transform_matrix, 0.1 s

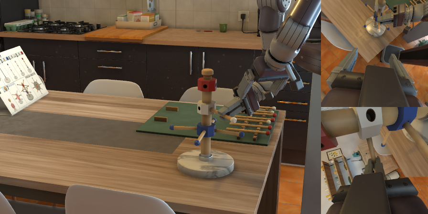R 459 -39 965, 89 16 -42, -41 -7 -91, 11. L 453 181 1099, 5 -62 -79, -100 -8 0, 94. Base. Camera 1072 1366 1445, -26 -92 -29, -96 27 -1
right matrix: 0.179 -0.413 0.893 0.459 -0.984 -0.075 0.163 -0.039 -0.001 -0.908 -0.420 0.965; gripper: 0.011
left matrix: 0.063 -0.997 0.053 0.453 -0.783 -0.082 -0.617 0.181 0.619 -0.002 -0.785 1.099; gripper: 0.094
base: 0.000 0.000 0.000

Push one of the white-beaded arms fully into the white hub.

right matrix: 0.179 -0.412 0.894 0.460 -0.984 -0.068 0.166 -0.051 -0.008 -0.909 -0.417 0.966; gripper: 0.000
left matrix: 0.063 -0.997 0.053 0.453 -0.783 -0.082 -0.617 0.181 0.619 -0.003 -0.786 1.099
